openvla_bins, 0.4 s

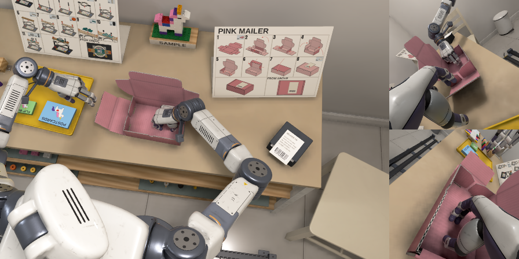R -112 -7 1407, 1 35 94, -97 -21 9, 30, tips 17 21 123, 23 65 124, 6 67 124, -10 43 56, -22 42 51. L -416 -104 1334, 25 38 89, -95 -8 30, 73, tips 15 -5 125, 24 -91 125, 6 -93 125, -10 -40 66, -22 -39 60. Base. Camera 1330, 0 -35 -94

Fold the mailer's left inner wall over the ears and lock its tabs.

128 128 128 128 128 128 42 128 128 128 128 128 128 128 128 128 128 128 128 128 128 128 128 130 133 127 133 126 129 128 120 128 128 134 128 128 136 128 128 128 128 128 128 128 128 128 128
